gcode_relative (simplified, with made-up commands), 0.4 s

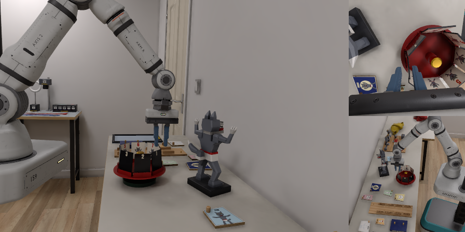R 512 163 139, 0 0 -100, -97 -26 0, 22. Camera 579 -691 351, -3 99 -13, 100 3 5

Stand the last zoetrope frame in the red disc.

G91 G1 X-19.7 Y-13.7 Z65.3
